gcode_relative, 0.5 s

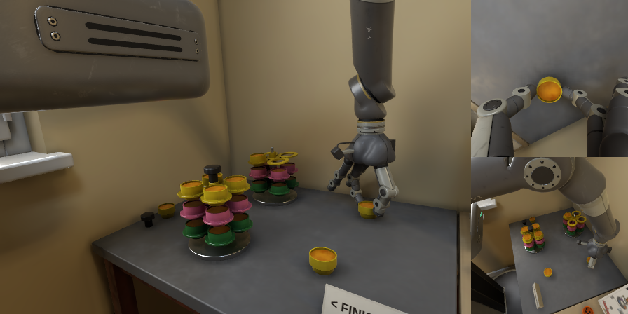R 649 -124 39, 0 0 -100, 64 77 0, 43, tips 0 -35 176, 30 119 162, 0 32 178, -30 122 160. Camera -59 -277 324, 76 61 -22, 61 -79 -8

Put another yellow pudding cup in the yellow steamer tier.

G91 G1 X3.3 Y14.0 Z60.7 A0.1 B0.4 C4.0 S27.7
M100 (thumb) 0.0 2.3 -0.5
M100 (index) 0.0 -11.8 7.3
M100 (middle) 0.0 -1.3 -0.8
M100 (ring) 0.0 -11.4 7.3
